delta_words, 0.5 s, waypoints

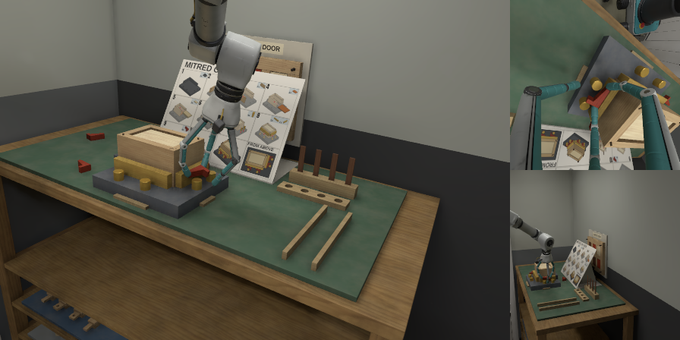R -97 374 858, -26 95 16, -83 -31 47, 57, tips 0 -40 199, 27 16 200, -28 15 200. Base. Camera 456, 3 39 92, 100 -8 0

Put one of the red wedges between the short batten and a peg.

R left 2 down 25 away 3 ccw 1 close 15t500501500i490498498m509499498 B500500500
